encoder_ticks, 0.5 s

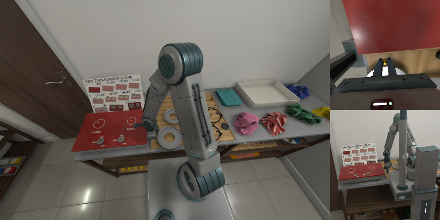R joints -17 32 21 136 -39 17 -19, 342 197 58, 0 0 -100, 100 1 0, 13. Torso joints 553. Base. Camera -1 143 759, 63 -6 -78, -9 -100 0
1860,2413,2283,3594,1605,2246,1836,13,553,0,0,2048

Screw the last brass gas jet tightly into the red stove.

1959,2395,2456,3431,1716,2469,1657,0,553,0,0,2048
